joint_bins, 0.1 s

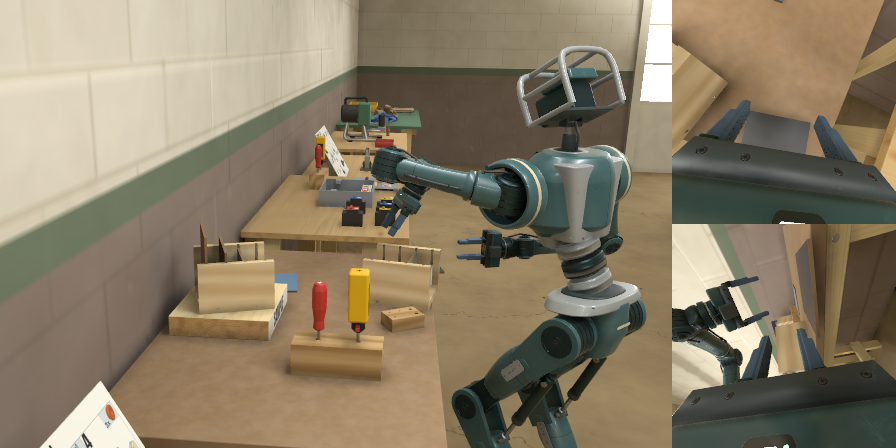R joints 13 40 -64 124 -50 -8 -11, 336 45 61, 49 87 1, 0 1 -100, 36. L joints 104 37 -107 110 -106 98 128, 477 224 128, 27 44 -86, 85 -53 -1, 90. Torso joints 333. Base. Camera -1004 1666 680, 74 -62 -25, -64 -77 1

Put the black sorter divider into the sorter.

125 125 129 126 126 127 127 84 128 128 128 128 128 128 128 208 128 128 128 128
